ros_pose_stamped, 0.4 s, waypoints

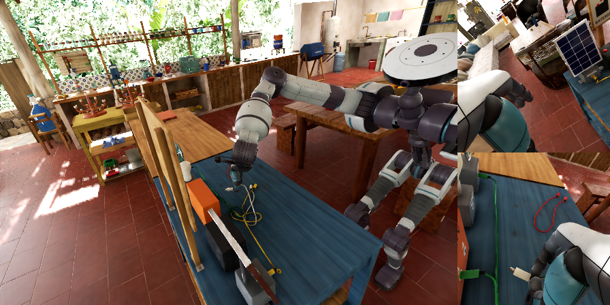R 823 -290 63, 22 6 -97, -50 -85 -17, 0, tips 24 45 134, 28 64 136, 9 55 82. L 657 356 381, 0 0 -100, -100 0 0, 119, tips 21 14 152, 30 -130 154, 6 -130 154. Base. Camera 1156 395 676, -37 -79 -48, -87 48 -11
right_pose: {position: {x: 0.8234, y: -0.2898, z: 0.0629}, orientation: {x: -0.956, y: 0.270, z: -0.099, w: 0.060}}
right_gripper: {position: 0.0000}
right_thumb: {thumb_x: 0.0240, thumb_y: 0.0451, thumb_z: 0.1337}
right_index: {index_x: 0.0278, index_y: 0.0642, index_z: 0.1357}
right_middle: {middle_x: 0.0091, middle_y: 0.0548, middle_z: 0.0823}
left_pose: {position: {x: 0.6574, y: 0.3559, z: 0.3810}, orientation: {x: -0.707, y: 0.707, z: -0.001, w: 0.000}}
left_gripper: {position: 0.1190}
left_thumb: {thumb_x: 0.0215, thumb_y: 0.0137, thumb_z: 0.1519}
left_index: {index_x: 0.0299, index_y: -0.1296, index_z: 0.1536}
left_middle: {middle_x: 0.0058, middle_y: -0.1301, middle_z: 0.1545}
base: {forward: 0.0000, left: 0.0000, turn_left: 0.000}

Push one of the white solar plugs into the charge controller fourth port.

right_pose: {position: {x: 0.8309, y: -0.3613, z: 0.0382}, orientation: {x: -0.983, y: 0.119, z: -0.099, w: 0.095}}
right_thumb: {thumb_x: 0.0250, thumb_y: 0.0541, thumb_z: 0.1297}
right_index: {index_x: 0.0298, index_y: 0.0557, index_z: 0.1307}
right_middle: {middle_x: 0.0091, middle_y: 0.0561, middle_z: 0.0795}
left_pose: {position: {x: 0.6575, y: 0.3556, z: 0.3812}, orientation: {x: -0.707, y: 0.707, z: -0.001, w: 0.000}}
base: {forward: 0.0002, left: 0.0000, turn_left: 0.000}
